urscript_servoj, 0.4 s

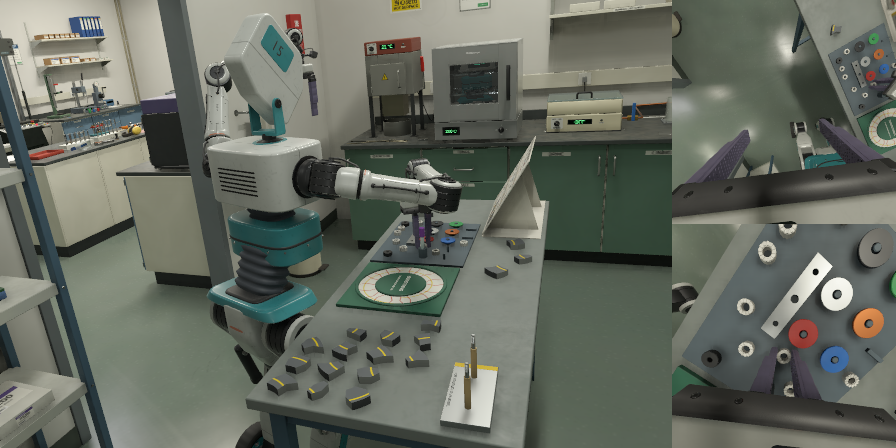R joints 69 50 -75 102 -104 92 0, 458 -247 843, 0 0 -100, 77 -64 0, 25. L joints 157 24 -137 66 -35 108 -155, 438 243 1277, 0 0 -100, 0 -100 0, 128. Torso joints 345. Base. Camera -937 -1218 1519, 68 66 -32, 67 -73 -10
servoj([1.2002, 0.8705, -1.3012, 1.7868, -1.8073, 1.6023, -0.0009]) # right
rq_move(206) # right
servoj([2.7321, 0.4125, -2.3938, 1.1534, -0.6024, 1.8776, -2.7006]) # left
rq_move(0) # left
set_torso([0.345])
set_base([0.000, 0.000, 0.0000])

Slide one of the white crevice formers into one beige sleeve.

servoj([1.2910, 0.8806, -1.2456, 1.8142, -1.7205, 1.7155, 0.0123]) # right
rq_move(215) # right
set_base([0.000, 0.000, 0.0004])
